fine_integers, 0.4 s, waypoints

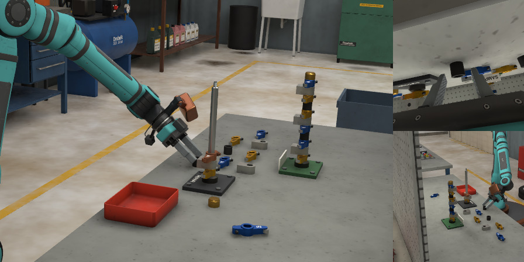R 281 642 31, 74 22 -64, -29 96 0, 49. Camera 1331 -882 615, -55 79 -26, 81 58 5
28148,64177,3086,-3345,22449,1573,4896

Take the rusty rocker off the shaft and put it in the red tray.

29129,61270,11387,-3339,22451,1580,10146
